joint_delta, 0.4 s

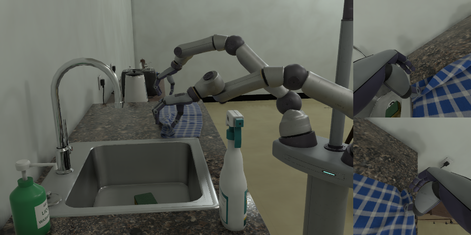R joints 60 24 63 -1 40 -15, 290 -821 970, 0 1 -100, 66 -75 0, 48, tips 17 19 136, 25 84 138, 6 84 138, -15 84 134. L joints -51 72 57 -73 21 74, 583 -382 969, 26 -26 -93, -79 50 -36, 50, tips 17 -17 137, 25 -84 138, 6 -84 138, -15 -85 134. Camera 1336 766 1387, -55 -78 -28, -81 58 -3

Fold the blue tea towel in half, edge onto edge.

R567398643598445383499i500500500m500500500r500500500 L454447519698639361498t500498500i500500500m500500500r500500500
